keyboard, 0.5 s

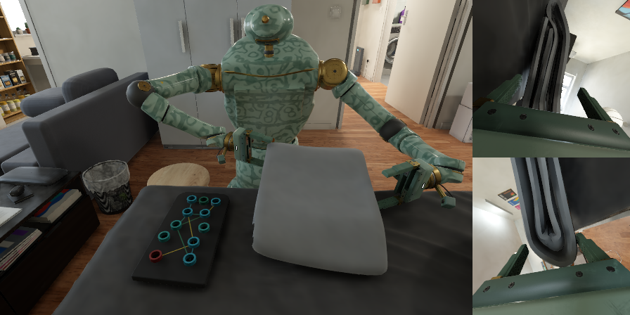R 86 398 766, 85 8 -52, 2 98 18, 94. L 364 418 563, -96 8 -29, -4 -99 -16, 110. Camera 1107, -2 47 88, 100 5 0

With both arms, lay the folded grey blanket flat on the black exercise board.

R> a1 r4 s1 x14 L> a1 f2
